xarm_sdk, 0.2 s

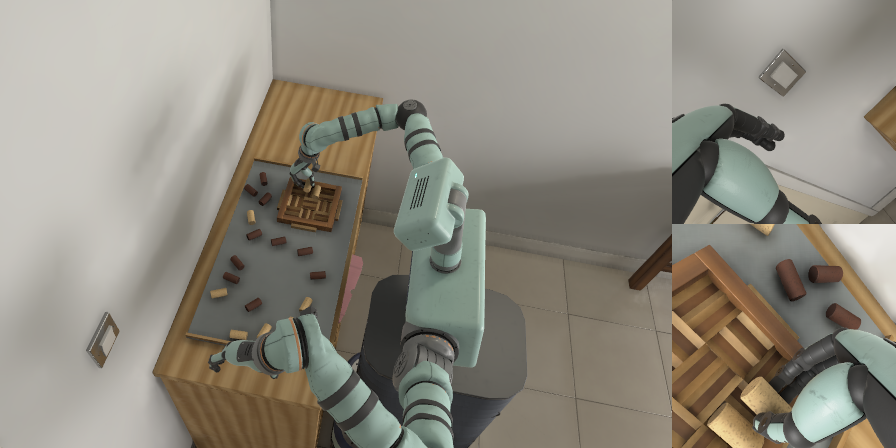R 456 -434 59, -41 0 -91, 91 0 -41, 17, tips 13 22 104, 18 52 105, 4 52 106. L 404 353 455, 0 0 -100, -100 0 0, 81, tips 13 10 103, 18 -89 104, 3 -90 105. Base. Camera 242 696 1367, 6 -60 -80, -98 -18 7
right.set_servo_cartesian([455.6, -434.2, 59.2, -155.9, 0.1, 90.1])
right.set_gripper_position(184)
right.move_thumb(12.8, 22.2, 104.4)
right.move_index(17.9, 52.2, 105.2)
right.move_middle(3.5, 52.2, 105.7)
left.set_servo_cartesian([403.9, 353.1, 454.9, -180.0, 0.2, -90.1])
left.set_gripper_position(850)
left.move_thumb(12.7, 10.4, 103.3)
left.move_index(17.8, -89.1, 104.3)
left.move_middle(3.4, -89.5, 105.2)
base.move(0.0, 0.0, 0.0)

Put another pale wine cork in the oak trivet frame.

right.set_servo_cartesian([455.1, -433.7, 57.0, -155.6, 0.3, 90.4])
right.set_gripper_position(28)
right.move_thumb(13.0, 30.6, 102.5)
right.move_index(17.4, 47.2, 103.2)
right.move_middle(3.6, 48.6, 103.7)
left.set_servo_cartesian([403.9, 353.1, 454.9, -180.0, 0.1, -90.1])
base.move(0.0, 0.1, 0.0)
